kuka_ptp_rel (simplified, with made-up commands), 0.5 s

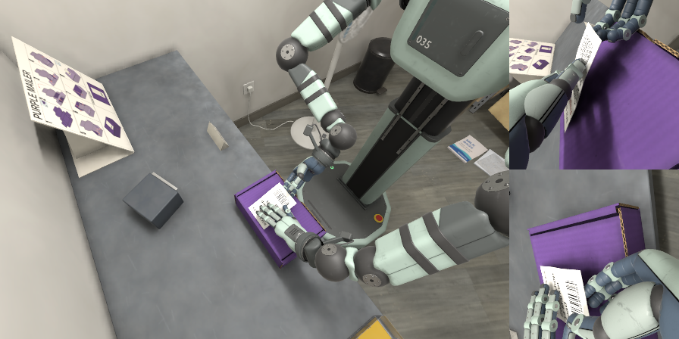R joints 51 19 70 102 -46 77 32, 486 2 901, 93 36 -7, 7 -37 -93, 18, tips 13 24 104, 17 55 105, 4 54 105, -11 55 102. L joints 85 16 24 58 -29 -31 -83, 548 83 847, 2 -18 -98, -15 97 -18, 24, tips 47 -87 63, 23 -120 82, 4 -128 86, -15 -122 82. Torso joints 831. Base. Camera 720 199 1510, -27 -43 -86, -85 53 0

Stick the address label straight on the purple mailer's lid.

R: PTP_REL {A1 -0.17, A2 -0.10, A3 0.01, A4 -0.27, A5 0.06, A6 -0.17, A7 0.08}
R: GRIP(17.7)
L: PTP_REL {A1 -5.08, A2 -1.09, A3 1.26, A4 -6.05, A5 -0.55, A6 -1.39, A7 -0.15}
L: GRIP(23.9)
